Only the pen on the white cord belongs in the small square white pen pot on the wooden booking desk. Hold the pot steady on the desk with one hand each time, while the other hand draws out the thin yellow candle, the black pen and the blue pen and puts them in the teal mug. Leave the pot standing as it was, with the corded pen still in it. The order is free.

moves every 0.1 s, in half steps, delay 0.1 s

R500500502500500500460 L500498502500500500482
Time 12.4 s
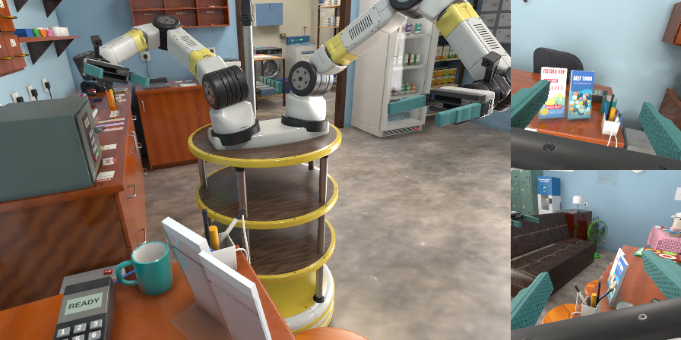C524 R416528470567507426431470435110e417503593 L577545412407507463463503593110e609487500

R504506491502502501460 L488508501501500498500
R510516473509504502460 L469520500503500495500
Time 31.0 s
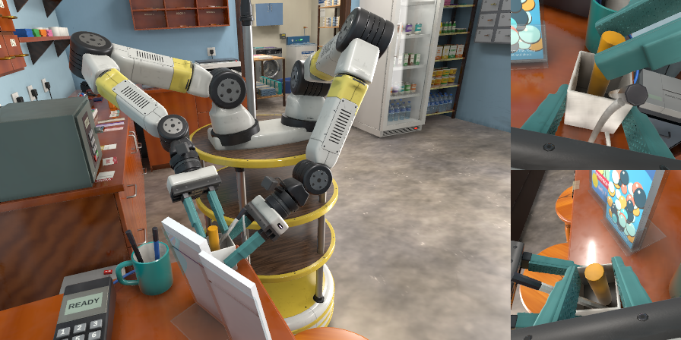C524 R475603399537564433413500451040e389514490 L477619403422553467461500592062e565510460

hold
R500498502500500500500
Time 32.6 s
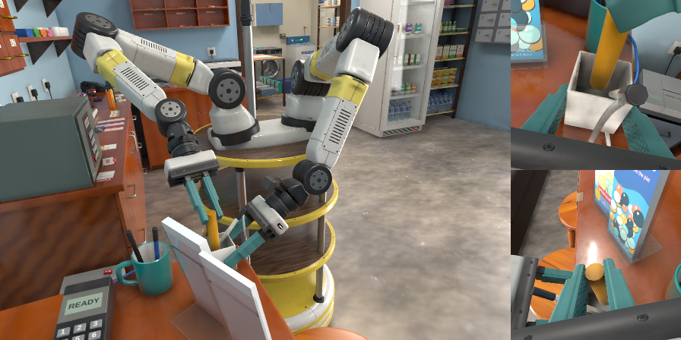C524 R475590399538564433413500451021e395496496 L477619403422553467461500592062e565510460

R478440493
R453450485
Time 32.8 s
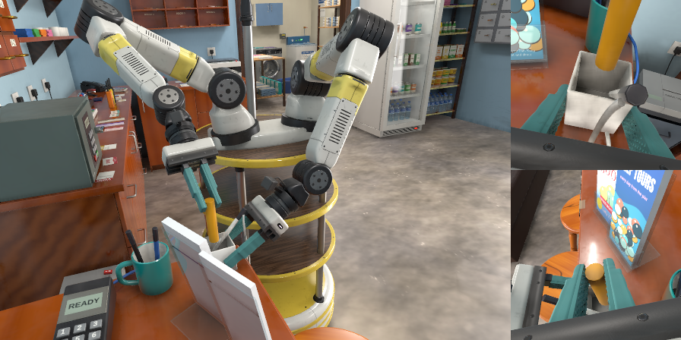C524 R474583399538564433413500451021e400488499 L477619403422553467461500592062e565510460

R431470478
R415490474
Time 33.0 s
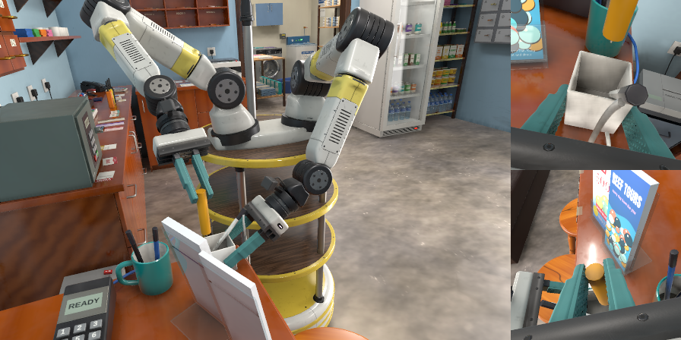C524 R468578397538564433413500451021e403483503 L477619403422553467461500592062e565510460

R409498474
R413498475498500500500
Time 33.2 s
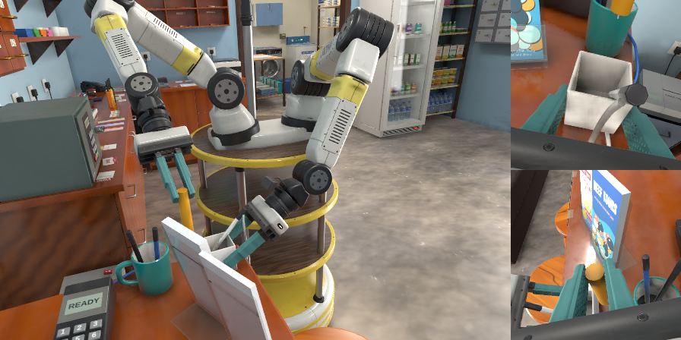C524 R460578394538564434413501451021e403482504 L477619403422553467461500592062e565510460

R429496481
R449498486
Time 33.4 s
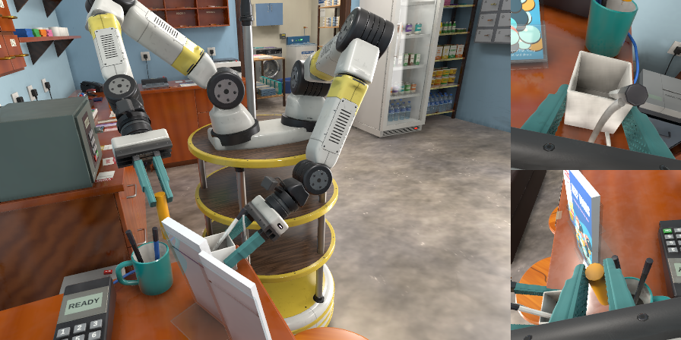C524 R448578391538564433413500451021e404481505 L477619403422553467461500592062e565510460

R474498494
hold
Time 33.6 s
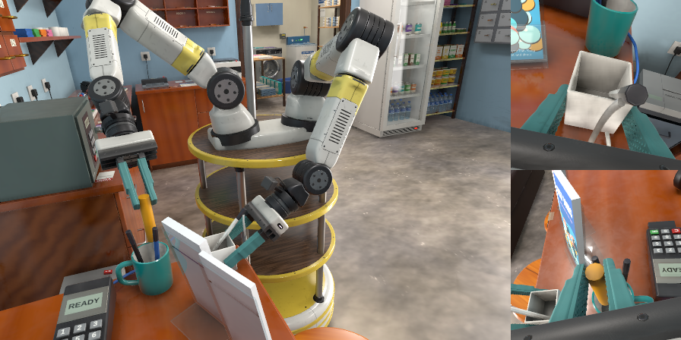C524 R443578389538564433413500450021e404481504 L477619403422553467461500592062e565510460

hold
R500498502
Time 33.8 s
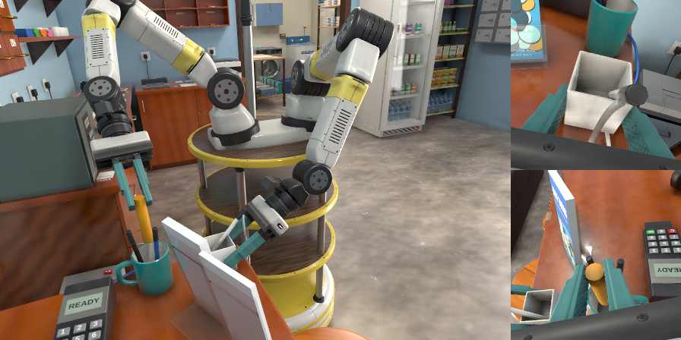C524 R443578389538564433413500451021e404481504 L477619403422553467461500592062e565510460

R500502502
R501518504
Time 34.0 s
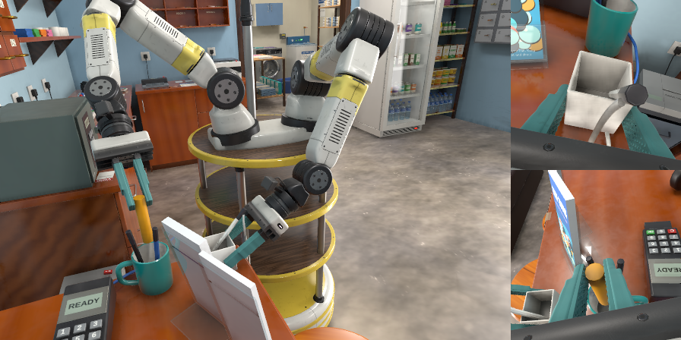C524 R443578389538564433413500451021e404481504 L477619403422553467461500592062e565510460

R501536504
R501554504
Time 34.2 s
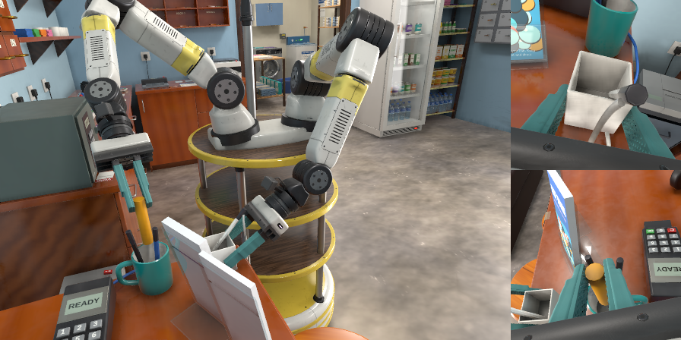C524 R443581389538564433413500451021e401485503 L477619403422553467461500592062e565510460

R501566506
R500570506
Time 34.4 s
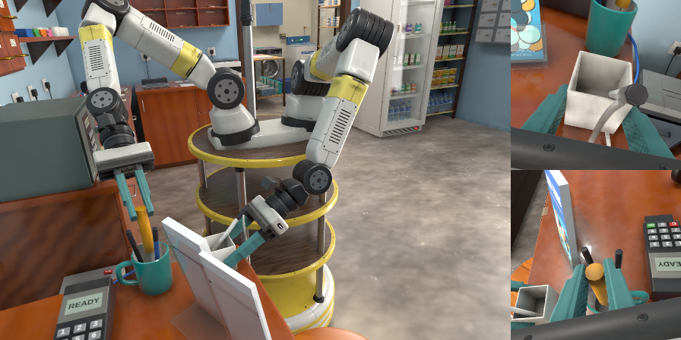C524 R443588389538564433413500451021e396492502 L477619403422553467461500592062e565510460

R500564506
R501550504
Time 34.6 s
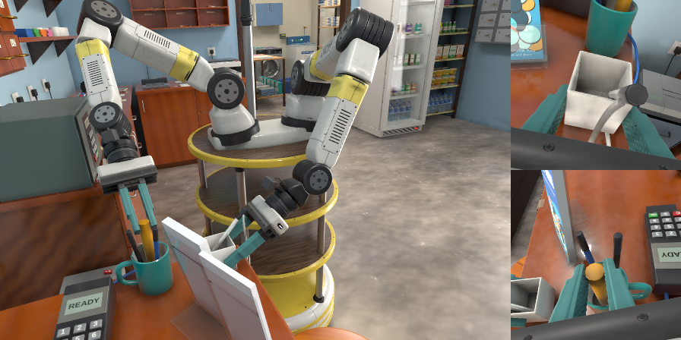C524 R443596390538564433413500451021e391500501 L477619403422553467461500592062e565510460

R500534502500500500511
R500516502
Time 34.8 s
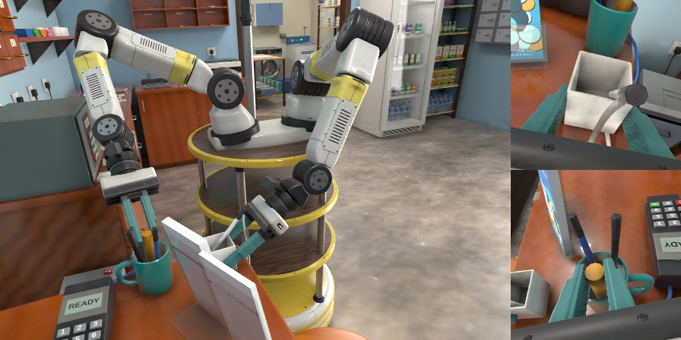C524 R443600390538564433413500451021e390503501 L477619403422553467461500592062e565510460

R499504504
hold
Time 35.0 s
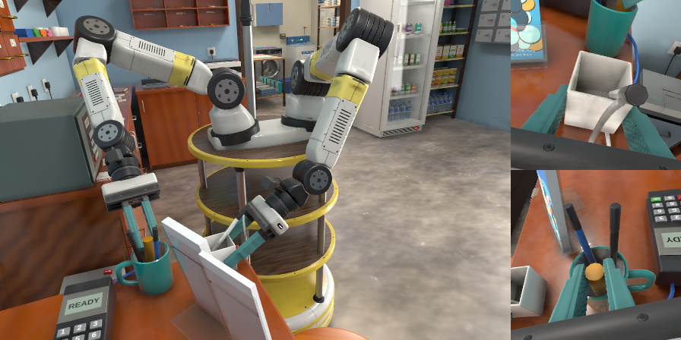C524 R443602390538564433413500450032e389505500 L477619403422553467461500592062e565510460

hold
hold
